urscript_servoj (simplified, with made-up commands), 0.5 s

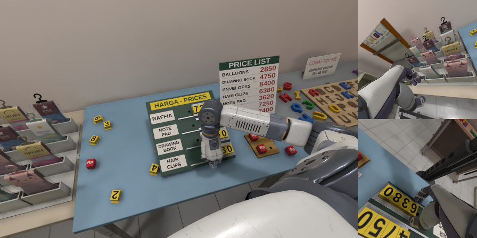R joints 15 58 -36 112 68 -97 -127, 363 -332 58, 33 -9 -94, -91 24 -34, 42, tips 15 18 124, 24 76 125, 6 76 125, -10 42 58, -22 40 53. L joints 64 87 -69 127 54 -67 62, 470 390 264, 0 1 -100, -97 -25 0, 37, tips 15 -20 124, 24 -73 125, 6 -73 125, -10 -41 66, -21 -39 59. Torso joints 809. Base. Head -31 49. Camera 117 -40 695, 56 -33 -76, -51 -86 0
right: servoj([0.2640, 1.0146, -0.6342, 1.9561, 1.1917, -1.6866, -2.2165])
right: rq_move(143)
right: set_thumb([0.015, 0.018, 0.124])
right: set_index([0.024, 0.076, 0.125])
right: set_middle([0.006, 0.076, 0.125])
right: set_ring([-0.010, 0.042, 0.058])
right: set_little([-0.022, 0.040, 0.053])
left: servoj([1.1219, 1.5218, -1.2103, 2.2094, 0.9374, -1.1627, 1.0756])
left: rq_move(156)
left: set_thumb([0.015, -0.020, 0.124])
left: set_index([0.024, -0.073, 0.125])
left: set_middle([0.006, -0.073, 0.125])
left: set_ring([-0.010, -0.041, 0.066])
left: set_little([-0.021, -0.039, 0.059])
set_torso([0.809])
set_base([0.000, 0.000, 0.0000])
set_head([-0.5346, 0.8625])

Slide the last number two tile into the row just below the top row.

right: servoj([0.5228, 0.7870, -0.8577, 1.9509, 1.2814, -1.7774, -1.8800])
right: rq_move(136)
right: set_thumb([0.015, 0.017, 0.124])
right: set_ring([-0.010, 0.039, 0.064])
right: set_little([-0.021, 0.040, 0.058])
left: servoj([1.1225, 1.5217, -1.2097, 2.2103, 0.9378, -1.1641, 1.0758])
left: rq_move(155)
left: set_thumb([0.015, -0.021, 0.124])
left: set_index([0.024, -0.072, 0.125])
left: set_ring([-0.010, -0.040, 0.065])
left: set_little([-0.021, -0.039, 0.058])
set_head([-0.5332, 0.8624])
